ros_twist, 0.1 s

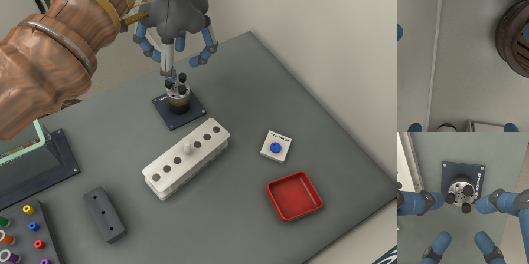R 623 -120 182, 0 0 -100, 10 100 0, 64, tips 0 -47 177, 37 0 175, 0 37 175, -37 0 175. L 467 357 109, 0 -1 -100, 0 -100 1, 195, tips 0 110 179, 110 0 179, 0 -110 179, -110 0 179. Base. Camera 688 -595 688, -1 50 -86, 100 6 2

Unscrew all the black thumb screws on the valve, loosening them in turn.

right_twist: {linear: {x: 0.000, y: 0.000, z: 0.000}, angular: {x: 0.00, y: 0.00, z: 0.00}}
right_gripper: {position: 0.070}
right_thumb: {thumb_x: 0.000, thumb_y: -0.082, thumb_z: 0.027}
right_index: {index_x: 0.147, index_y: 0.000, index_z: 0.041}
right_middle: {middle_x: 0.000, middle_y: 0.147, middle_z: 0.041}
right_ring: {ring_x: -0.147, ring_y: 0.000, ring_z: 0.041}
left_twist: {linear: {x: 0.000, y: 0.000, z: 0.000}, angular: {x: 0.00, y: 0.00, z: 0.00}}
left_gripper: {position: 0.195}
left_thumb: {thumb_x: 0.000, thumb_y: 0.000, thumb_z: 0.000}
left_index: {index_x: 0.000, index_y: 0.000, index_z: 0.000}
left_middle: {middle_x: 0.000, middle_y: 0.000, middle_z: 0.000}
left_ring: {ring_x: 0.000, ring_y: 0.000, ring_z: 0.000}
cmd_vel: {linear: {x: 0.000, y: 0.000}, angular: {z: 0.00}}
